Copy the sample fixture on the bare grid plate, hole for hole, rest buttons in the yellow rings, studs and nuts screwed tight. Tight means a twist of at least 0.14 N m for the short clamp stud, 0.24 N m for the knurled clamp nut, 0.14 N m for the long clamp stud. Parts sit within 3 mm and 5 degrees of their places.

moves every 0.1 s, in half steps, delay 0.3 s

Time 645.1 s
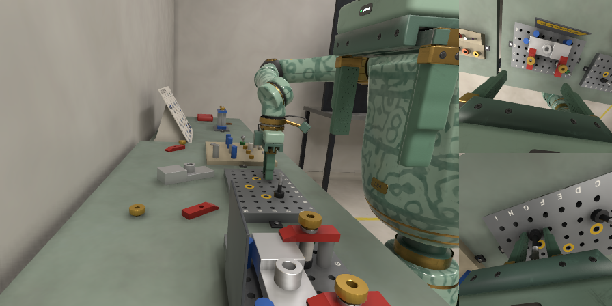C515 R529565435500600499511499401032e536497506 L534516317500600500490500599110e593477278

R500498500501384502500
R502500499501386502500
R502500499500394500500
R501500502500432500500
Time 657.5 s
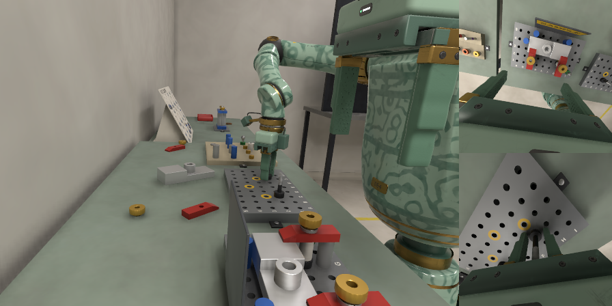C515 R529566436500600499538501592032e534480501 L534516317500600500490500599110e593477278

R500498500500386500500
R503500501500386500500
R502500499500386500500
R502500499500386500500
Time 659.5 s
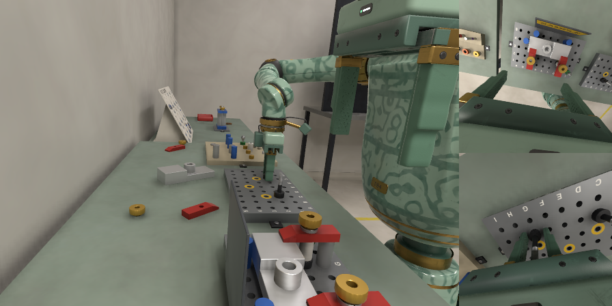C515 R529566435500600499499499400032e536496506 L534516316500600500490500599110e593477278

hold
hold
R500500500500524500500
R500500500500568500500
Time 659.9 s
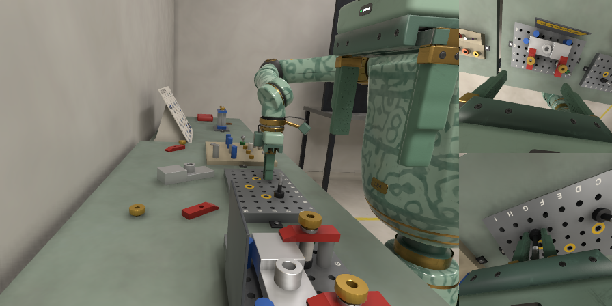C515 R529566436500600499498499400023e536496506 L534516317500600500490500599110e593477278

R500500500500600500500
R500500500500610500500
R500500500500612500500
R500500500500610500500
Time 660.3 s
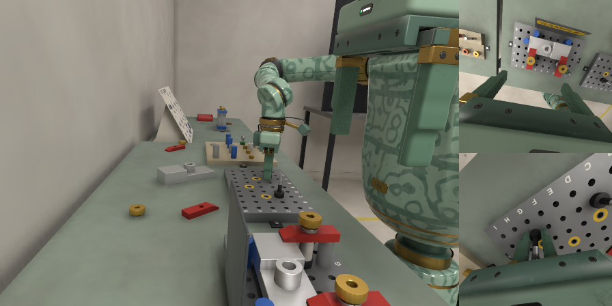C515 R529566435500600499468499405023e536495506 L534516317500600500490500599110e593477278

R500500500500612500500
R500500500500612500500
R500500500500612500500
R500500500500612500500
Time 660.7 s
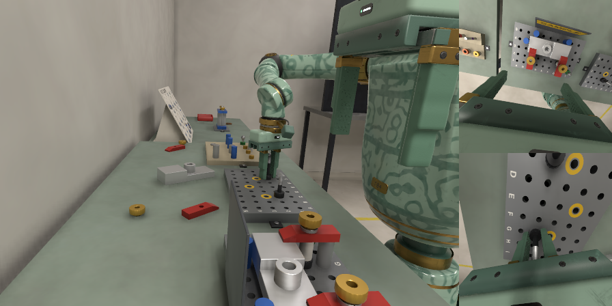C515 R529566435500600499409500458023e535492505 L534516317500600500490500599110e593477278

R501500502500612500500
R501500502500610500500
R501500502500612500500
R501500502500612500500
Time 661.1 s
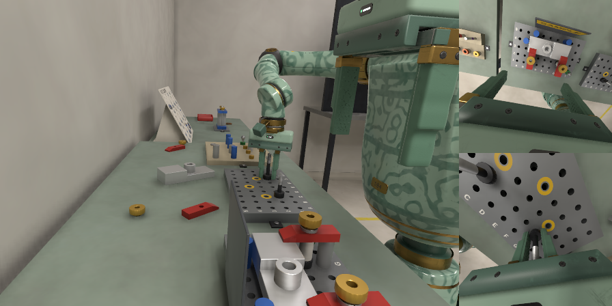C515 R529566435500600499407501537023e535488504 L534516317500600500490500599110e593477278

R501500502500614500500
R501500502500614500500
R500500500500590500500
R498500501500546500500
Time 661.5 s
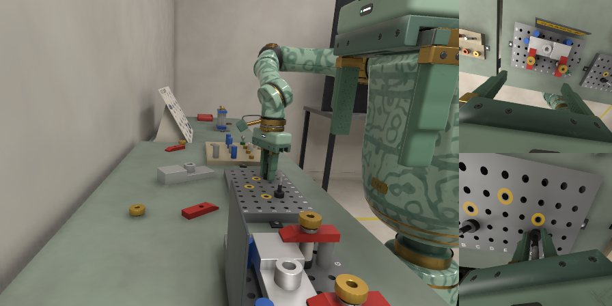C515 R529566435500600499462501593023e534485503 L534516316500600500490500599110e593477278

hold
hold
R501500502500502500510
R501500502500502500509
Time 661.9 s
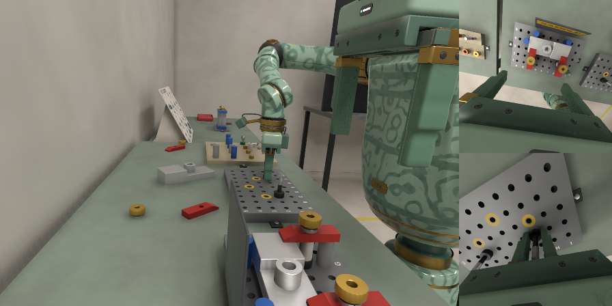C515 R529566435500600499512501599023e534482501 L534516316500600500490500599110e593477278

hold
hold
R500494500
R500472500
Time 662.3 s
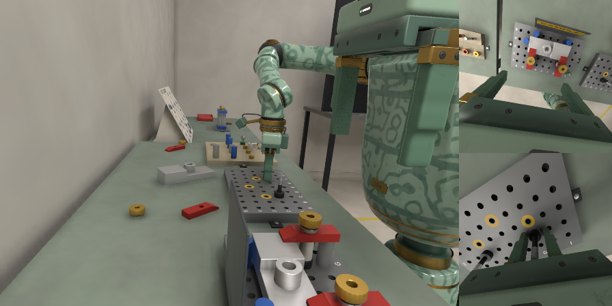C515 R529566436500600499513501599032e534482502 L534516317500600500490500599110e593477278

R501446497
R502424499
R501414502
R498414514502498499500
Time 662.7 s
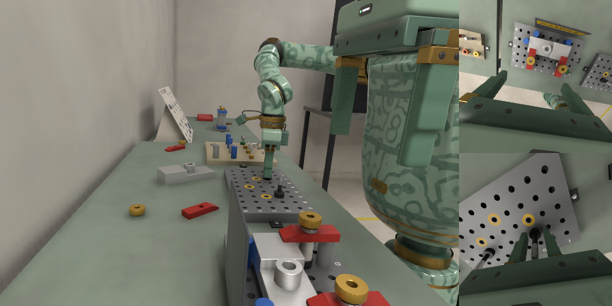C515 R529562435500600499513501599032e534480502 L534516317500600500490500599110e593477278

R497426530502494499503
R494460558500492500500
R490496582500492500500
R488518596500490500500
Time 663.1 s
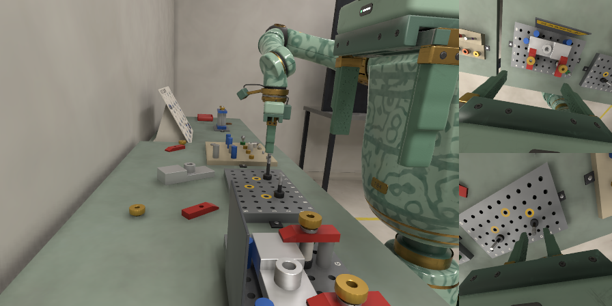C515 R529545437500600499511501599033e538469505 L534516316500600500490500599110e593477278

R488526601502490499500
R488528601502490499500
R489530603502490499500
R488528601500488500500
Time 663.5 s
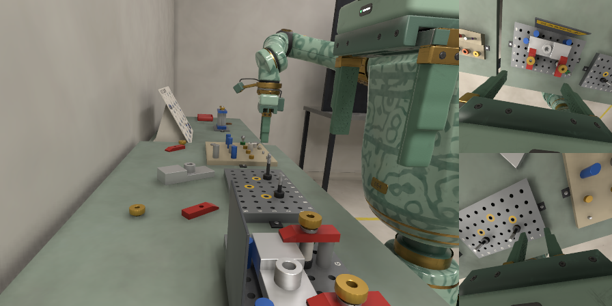C515 R527544454499600498505502600035e547470519 L534516317500600500490500599110e593477278

R488528601500488500500
R489532589503490501500
R492536577503492501500
R494538549503494501500
